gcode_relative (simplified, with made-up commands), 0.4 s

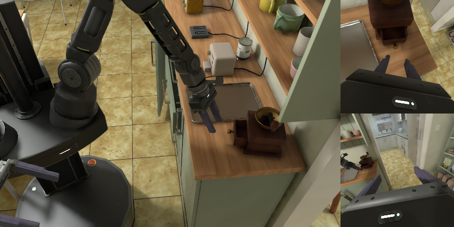R 445 -17 1072, 55 76 -35, 82 -56 6, 110. L 323 572 860, 41 24 -88, 51 -86 0, 50. Camera 852 70 1692, -58 34 -74, 51 86 0

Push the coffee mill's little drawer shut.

T1 G91 G1 X0.1 Y0.3 Z-0.1
T2 G91 G1 X7.2 Y6.6 Z-13.0 A-0.1 B0.6 C0.2 S49.7
